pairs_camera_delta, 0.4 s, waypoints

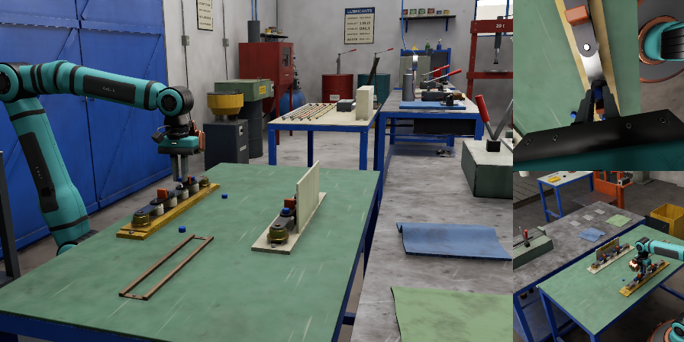R -225 19 1396, 2 97 24, -95 -5 30, 17. Base. Camera 429, -2 -97 -24

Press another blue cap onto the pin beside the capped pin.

position x=+1 y=+18 z=+4 rotation rx=-0.1 ry=+0.0 rz=+0.0 grip=-8 | base forward=+0 left=+0 turn_left=+0.0
